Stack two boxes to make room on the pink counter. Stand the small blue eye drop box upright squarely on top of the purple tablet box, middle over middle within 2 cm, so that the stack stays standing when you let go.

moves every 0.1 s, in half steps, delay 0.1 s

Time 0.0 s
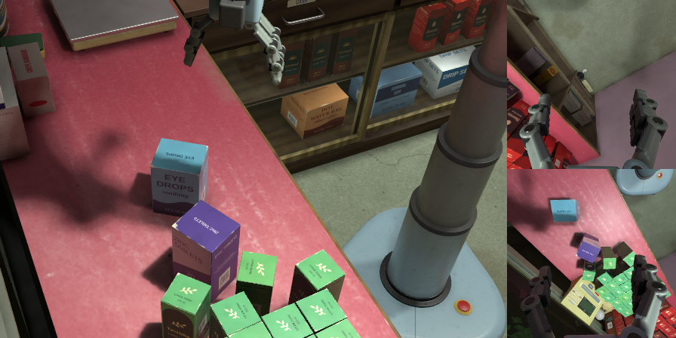C547 R501657453500600499599500485104e498552518 L673692372500600499599500486104e684639451

hold
R494512506496490496500
R484530514492474490500
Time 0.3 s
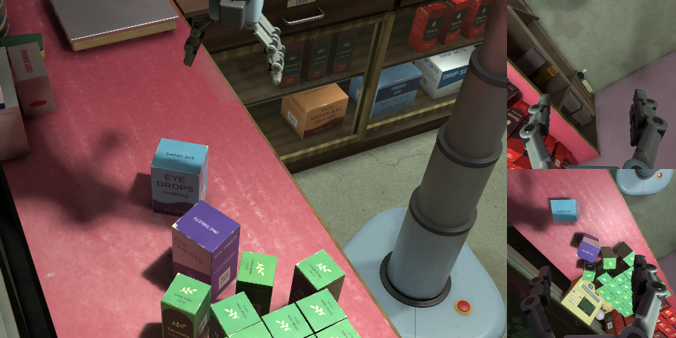C547 R501657453501600499599499487104e497554519 L673692372500600500599500486104e684639451

R476550524486458486500
R470562530482450484500 L498496502
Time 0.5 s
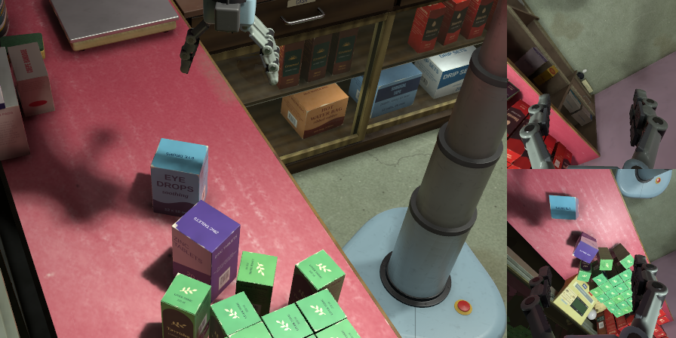C547 R498662455506600495600494502104e493563526 L673693372500600500599500486104e684639451

R470568530480448484500
R470570530482448488500
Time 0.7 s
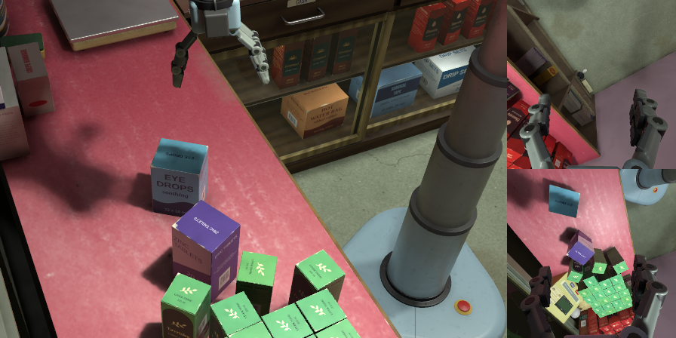C547 R495669459514598490597488521104e489577536 L673692372500600499599500486104e684639451

R470574528482446490500e501642566
R468580528482442492500
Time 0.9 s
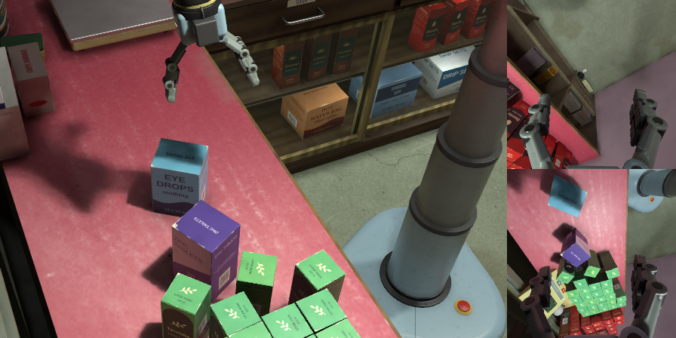C547 R492677462520597487591487540104e489592543 L673692372500600499599500486104e684639451

R468584528482440492500
R468586528484440494500
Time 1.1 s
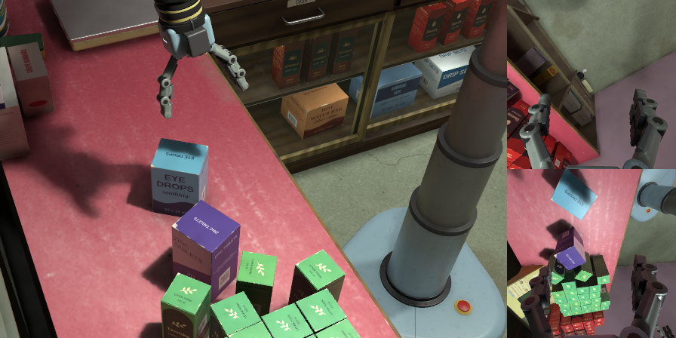C547 R489686464527595485579487559104e491607547 L673692372500600499599500486104e684639451

R468586528484442494500
R470586528486442494500
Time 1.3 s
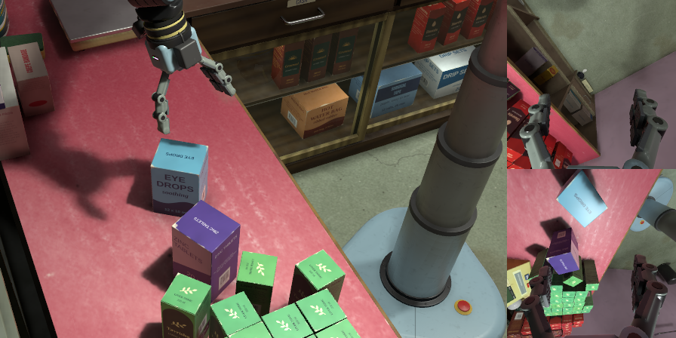C547 R486695467532594486565489575104e495619547 L673692372500600499599500486104e684639451

R470584528486442496500
R470582526486444498500
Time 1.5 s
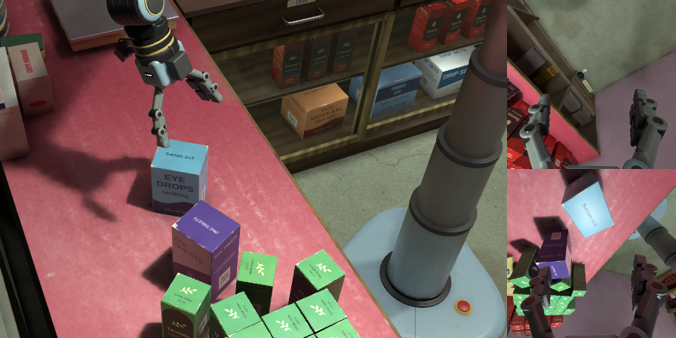C547 R483704470537592488547492588104e500629543 L673692372500600499599500486104e684639451

R472576524486450498500
R476570522488456500500
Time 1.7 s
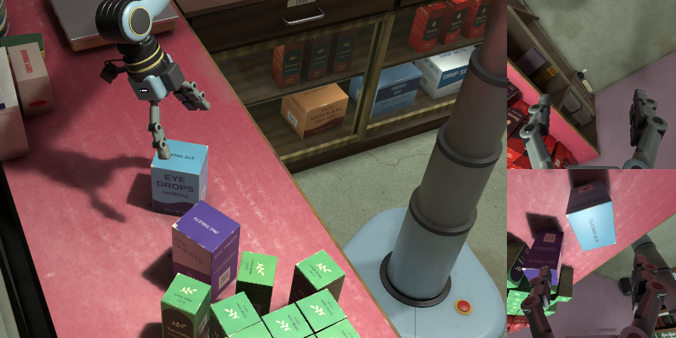C547 R480712473541591491530496595104e504636538 L673692372500600499599500486104e684639451

R484548516492470502500
R492520510496486502500
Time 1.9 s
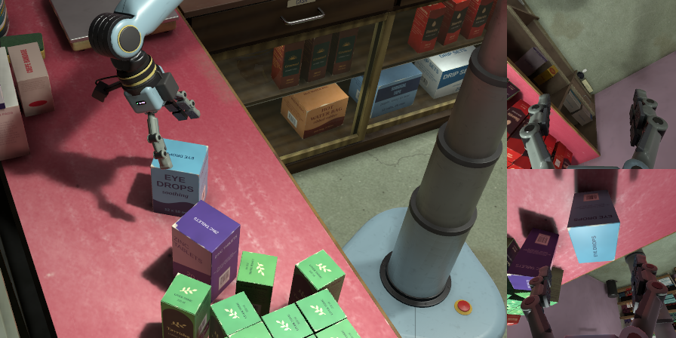C547 R479718474543590493518500598104e506639533 L673692372500600499599500486104e684639451

R494502504
hold
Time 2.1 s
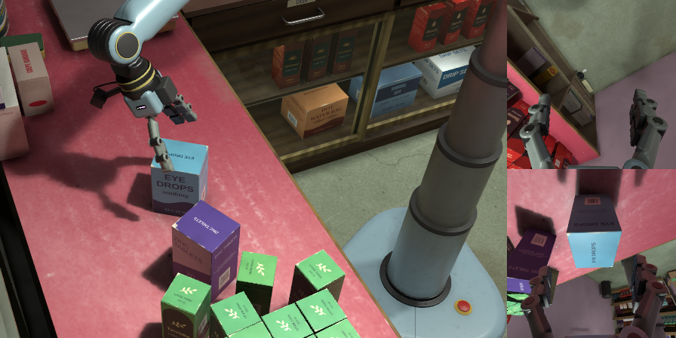C547 R479719475542590493516500599104e506639533 L673692372500600499599500486104e684639451

hold
R502510504
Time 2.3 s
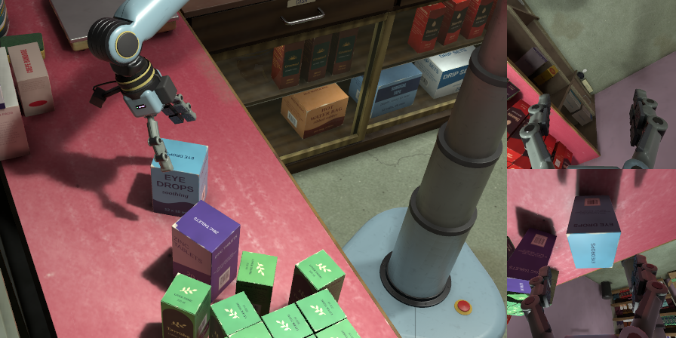C547 R479719475542591493516500599104e506639533 L673692372500600499599500486104e684639451

R506526508
R512540508
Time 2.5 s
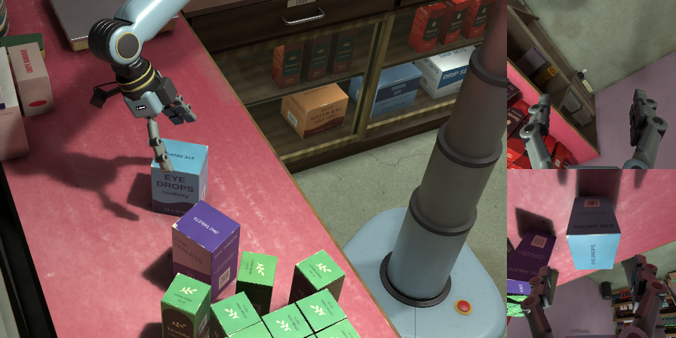C547 R479721475542591493516500599104e507640533 L673692372500600499599500486104e684639451

R512544504
R512542500
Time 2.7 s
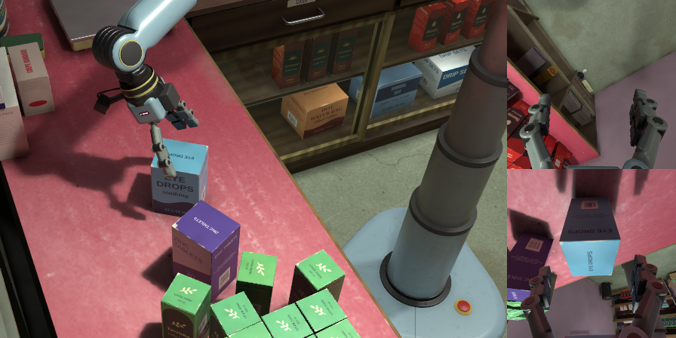C547 R480726476542591493516500599104e509642531 L673692372500600499599500486104e684639451

R508534498
R506520498
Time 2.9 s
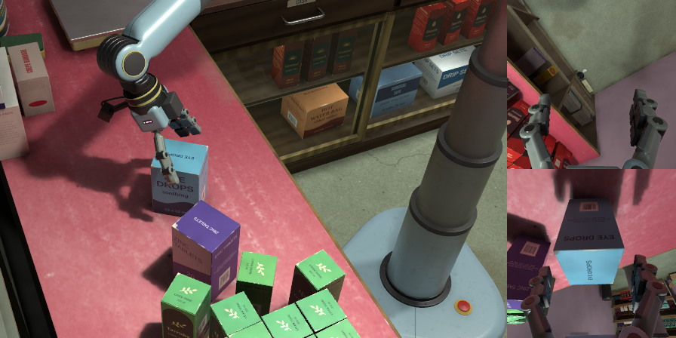C547 R481730476542590493516500599104e510644529 L673692372500600499599500486104e684639451

R502508500
hold
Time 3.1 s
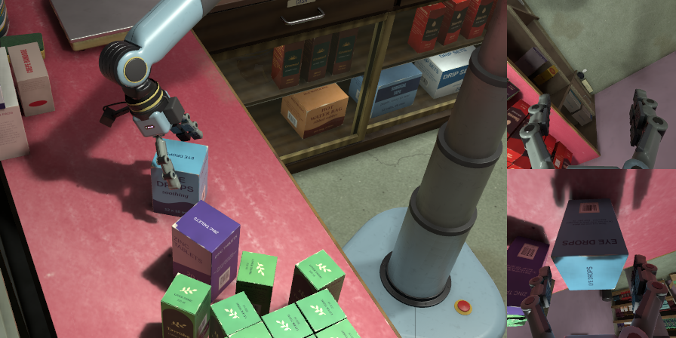C547 R482731476542591493516500599104e511644528 L673692372500600499599500486104e684639451

R500498502500500502468
hold
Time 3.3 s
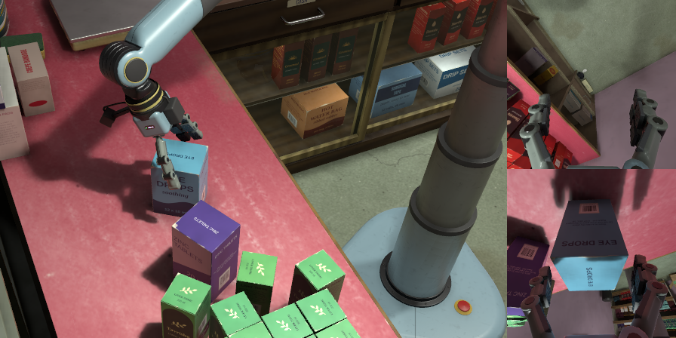C547 R482731476541591493516500599102e511644528 L673692372500600499599500486104e684639451

hold
hold
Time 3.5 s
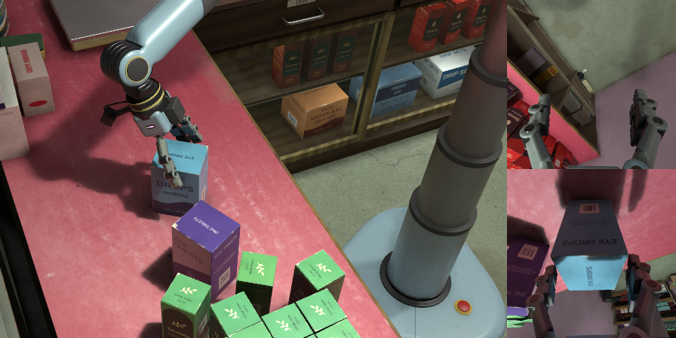C547 R482731476541591493516500599080e511644529 L673692372500600499599500486104e684639451

hold
hold
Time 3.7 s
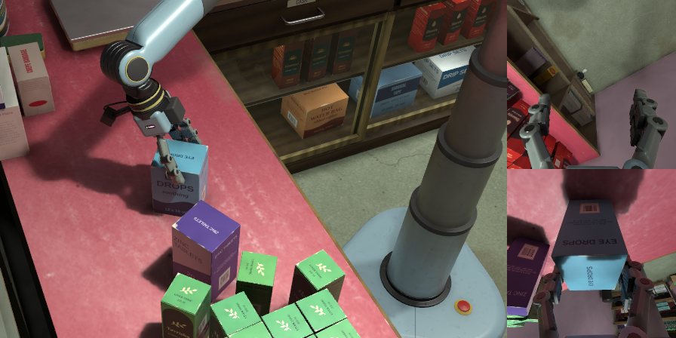C547 R482731475541591493516500599075e511644529 L673692372500600499599500486104e684639451

hold
R500500502502500500495
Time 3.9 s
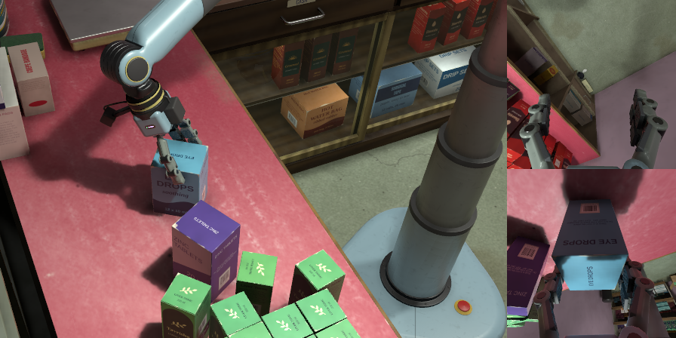C547 R482731476541591493516500599075e511644529 L673692372500600499599500486104e684639451

hold
hold
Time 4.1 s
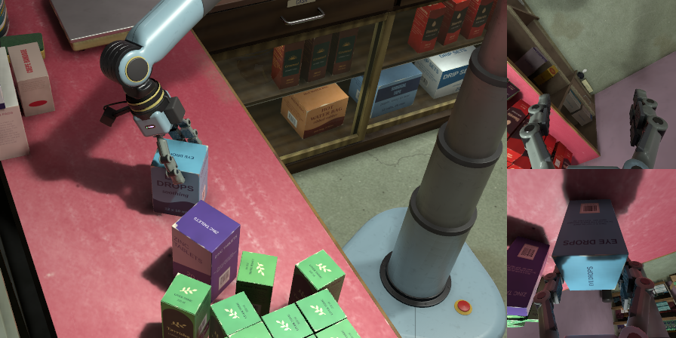C547 R482731476541591493516500599074e511644529 L673692372500600499599500486104e684639451

hold
hold
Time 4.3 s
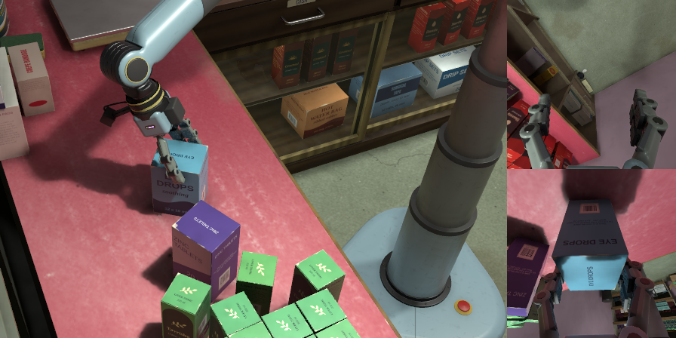C547 R482731476541591494516500599074e511644528 L673692372500600499599500486104e684639451

R500470500
R500440500
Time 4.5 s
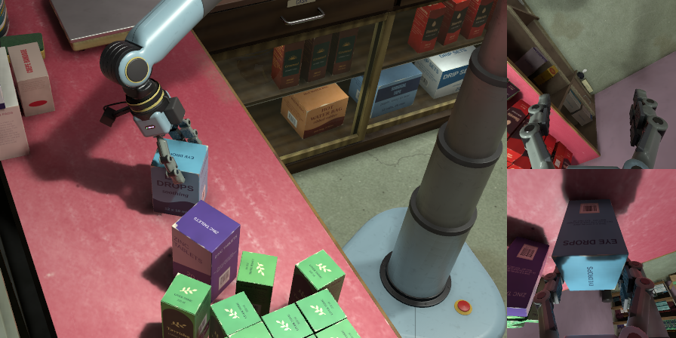C547 R482729476541591494517499599074e510644530 L673692372500600500599500486104e684639451

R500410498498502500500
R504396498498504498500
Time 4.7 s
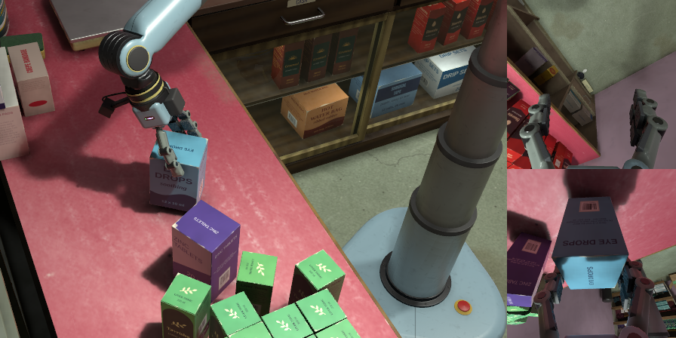C547 R481721475540591493517500599074e507640536 L673692372500600500599500486104e684639451

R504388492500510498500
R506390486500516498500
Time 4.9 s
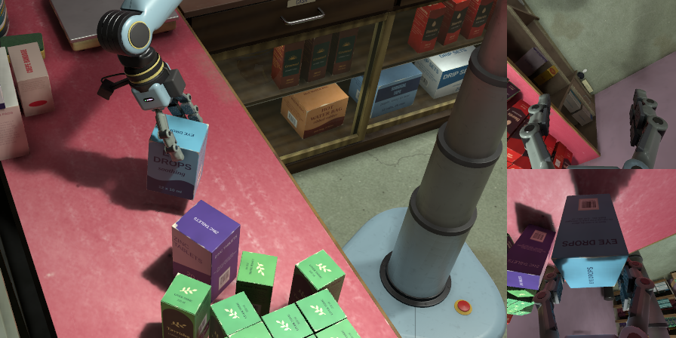C547 R482710475540591492520500598074e502633542 L673692372500600500599500486104e684639451

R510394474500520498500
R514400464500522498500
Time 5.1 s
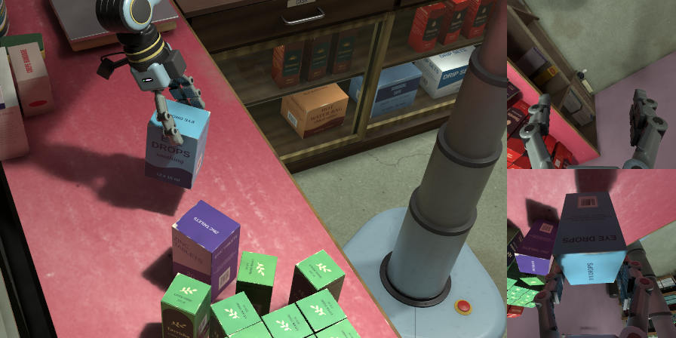C547 R482699472539591489527500596070e497624545 L673692372500600500599500486104e684639451

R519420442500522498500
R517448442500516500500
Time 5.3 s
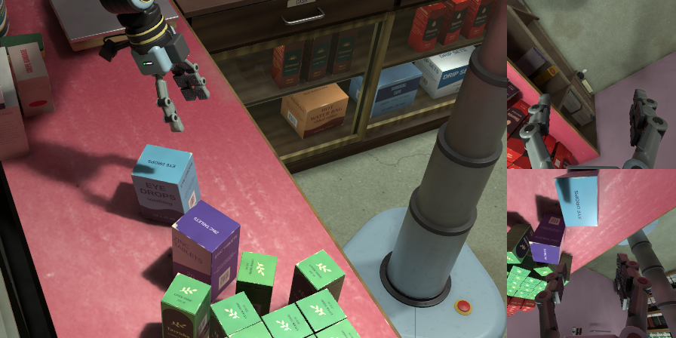C547 R484690467539591486535500594071e495619545 L673692372500600499599500486104e684638451

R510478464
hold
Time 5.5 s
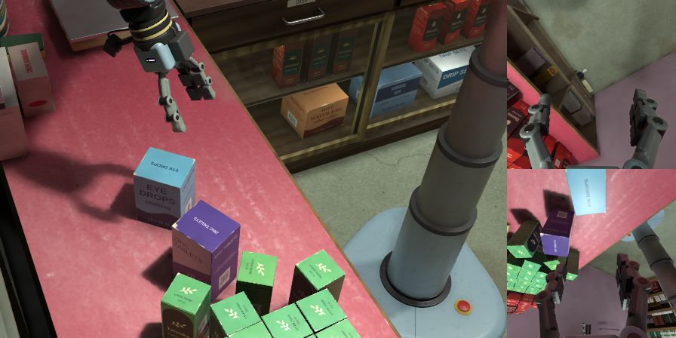C547 R486688463538591485538499593071e496621543 L673692371500600500599500486104e684639451

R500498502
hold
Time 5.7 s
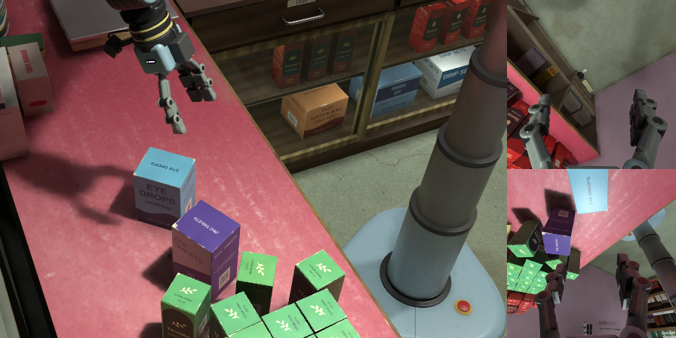C547 R486688463538591485538500593071e496621543 L673692372500600499599500486104e684639451

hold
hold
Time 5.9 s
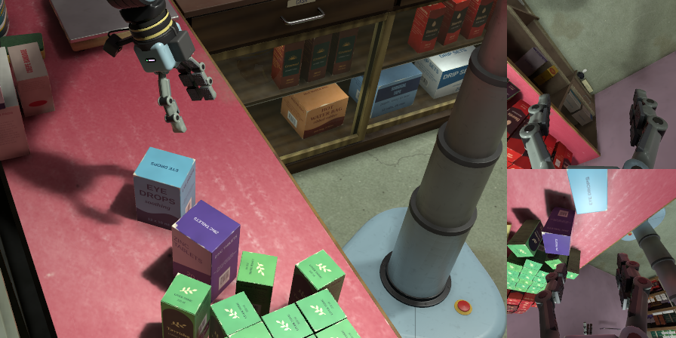C547 R486688463538591485538500593071e496620543 L673692372500600499599500486104e684639451

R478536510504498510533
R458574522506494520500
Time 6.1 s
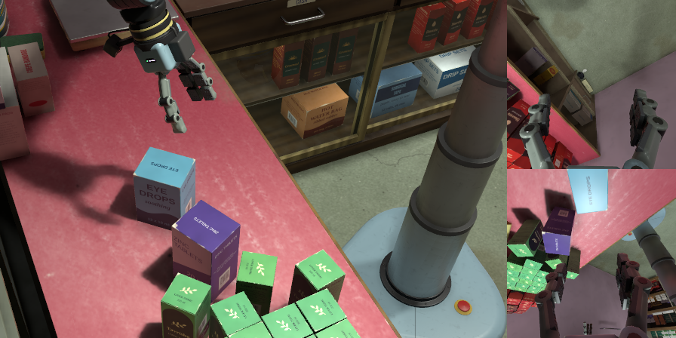C547 R484690463536592486537500593073e496622543 L673692372500600499599500486104e684639451

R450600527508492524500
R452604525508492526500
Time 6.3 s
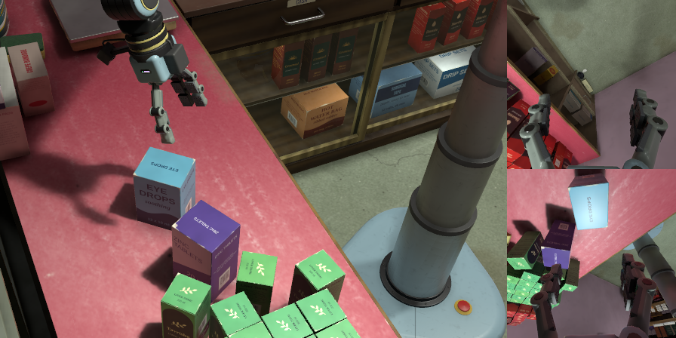C547 R479700466529595489534500594095e499629541 L673692372500600499599500486104e684639451

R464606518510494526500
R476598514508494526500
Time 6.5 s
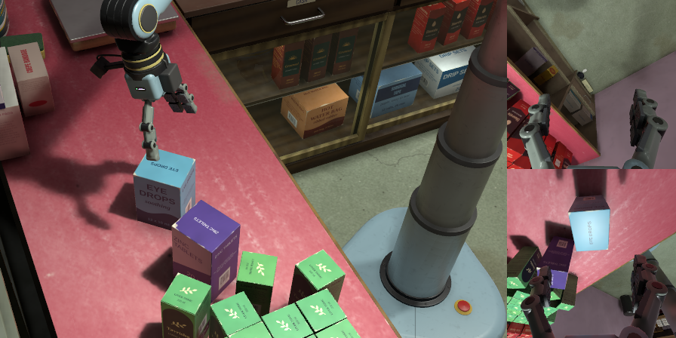C547 R475711468521598493532500595104e503636538 L673692372500600499599500486104e684639451

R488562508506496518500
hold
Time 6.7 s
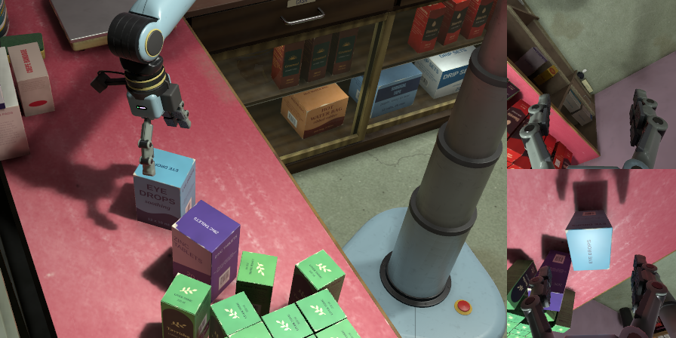C547 R473719469515599496530500595104e507640536 L673692372500600499599500486104e684639451

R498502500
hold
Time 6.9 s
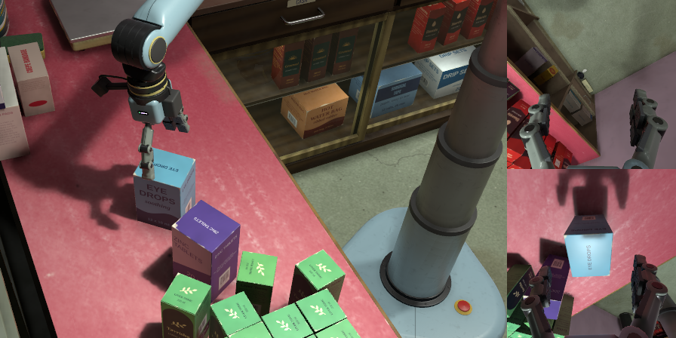C547 R473719469514599496530499595104e507640536 L673692372500600499599500486104e684639451

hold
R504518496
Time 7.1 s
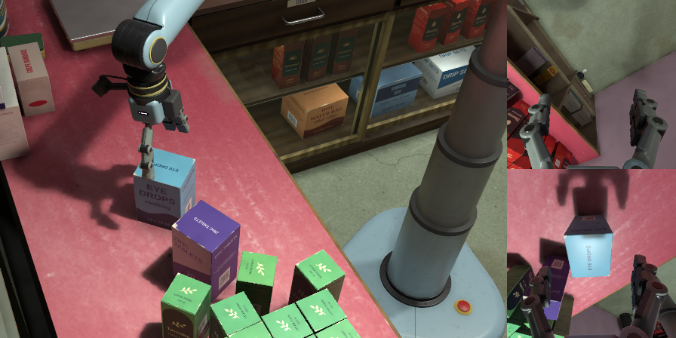C547 R473719469514599496530500595104e507640536 L673692372500600499599500486104e684639451

R506538494
R506550496498500500500
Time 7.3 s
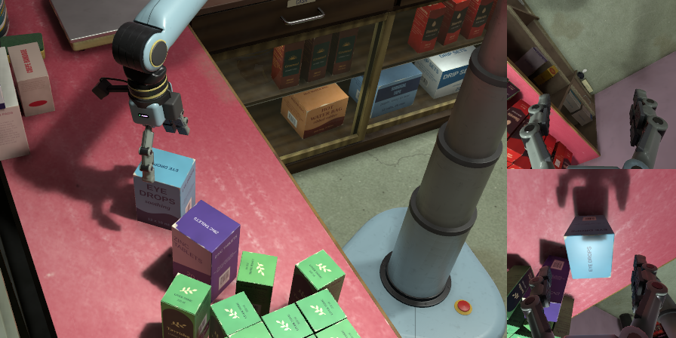C547 R474723469514599496530500595104e509643534 L673692372500600499599500486104e684639451

R504546498
R504540500
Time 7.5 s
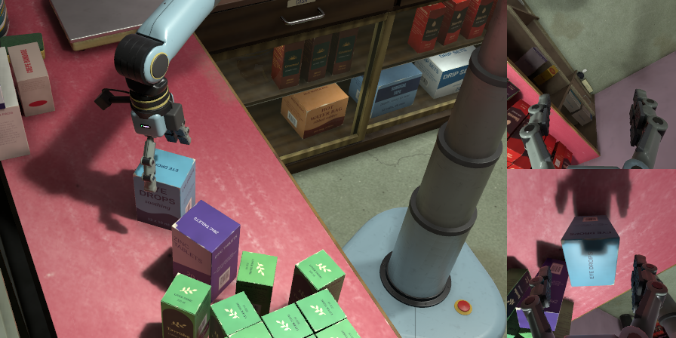C547 R474728468514599495530500595104e511645531 L673692372500600499599500486104e684639451

R504530500
R502516500
